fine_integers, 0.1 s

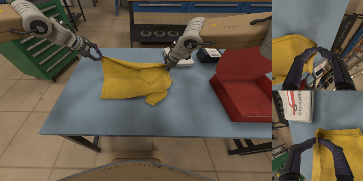R 624 -186 73, 57 0 -82, -82 1 -57, 0, tips 0 -10 144, 0 7 143. L 629 208 138, 56 -32 -77, 82 9 56, 0, tips 0 7 147, 0 -8 148. Base. Head 0 52. Camera 106 1 484, 61 0 -79, 0 -100 0
62387,-18630,7286,-18645,18812,-5892,0,0,-965,14394,0,679,14333,62888,20820,13801,17476,17280,2399,0,0,694,14676,0,-812,14803,0,0,0,-10,9072

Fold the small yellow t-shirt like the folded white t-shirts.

63855,-18655,6045,-18595,18756,-5958,0,0,892,13356,0,-1950,12805,64253,20787,12536,17428,17281,2477,0,0,-2012,13034,0,3102,12193,24,1,0,-13,9066
